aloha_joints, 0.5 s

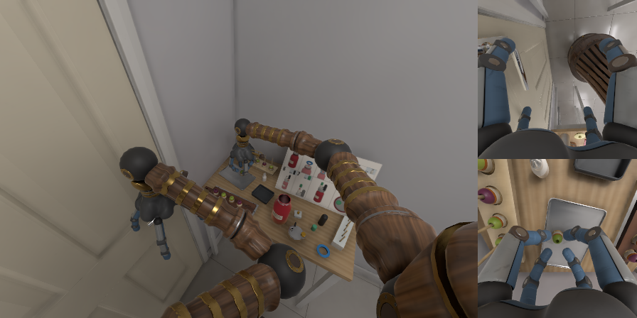R joints 26 75 -94 63 78 -80 -56, 832 -173 54, 0 0 -100, -8 100 0, 39, tips 0 -30 179, 30 0 179, 0 29 178, -30 0 179. L joints 105 -63 -99 137 -76 -115 33, 471 160 221, 0 0 -100, 0 -100 0, 195, tips 0 110 179, 110 0 179, 0 -110 179, -110 0 179. Torso joints 410. Base. Camera 119 -18 810, 72 -14 -68, -19 -98 0
[1.840, -1.101, -1.719, 2.389, -1.331, -2.003, 0.573, 1.00, 0.000, 0.110, 0.179, 0.110, 0.000, 0.179, 0.000, -0.110, 0.179, -0.110, 0.000, 0.179, 0.454, 1.310, -1.637, 1.106, 1.360, -1.394, -0.976, 0.20, 0.000, -0.030, 0.179, 0.030, 0.000, 0.179, 0.000, 0.029, 0.178, -0.030, 0.000, 0.179, 0.410, 0.000, 0.000, 0.000]

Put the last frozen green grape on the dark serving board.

[1.840, -1.101, -1.719, 2.389, -1.331, -2.003, 0.573, 1.00, 0.000, 0.110, 0.179, 0.110, 0.000, 0.179, 0.000, -0.110, 0.179, -0.110, 0.000, 0.179, 0.444, 1.279, -1.642, 1.076, 1.338, -1.369, -0.989, 0.11, 0.000, -0.019, 0.179, 0.021, 0.000, 0.179, 0.000, 0.020, 0.179, -0.020, 0.000, 0.179, 0.410, 0.000, 0.000, 0.000]
